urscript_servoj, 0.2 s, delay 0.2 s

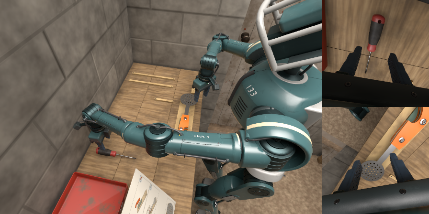R joints 65 48 -71 141 -101 102 -57, 278 -152 180, -1 1 -100, 56 83 0, 55. L joints 84 13 -104 29 101 -78 -155, 639 214 108, -1 -1 -100, 15 -99 0, 52. Torso joints 439. Base. Camera 251 572 878, 21 -63 -75, -94 -33 1
servoj([1.1337, 0.8351, -1.2420, 2.4571, -1.7541, 1.7849, -0.9873]) # right
rq_move(127) # right
servoj([1.4663, 0.2233, -1.8133, 0.5145, 1.7633, -1.3629, -2.7133]) # left
rq_move(133) # left
set_torso([0.439])
set_base([0.000, 0.000, 0.0000])

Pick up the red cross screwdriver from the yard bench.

servoj([1.1340, 0.8352, -1.2414, 2.4572, -1.7531, 1.7848, -0.9874]) # right
servoj([1.4359, 0.1911, -1.8052, 0.4472, 1.7556, -1.3464, -2.7413]) # left
set_base([0.000, 0.000, 0.0001])
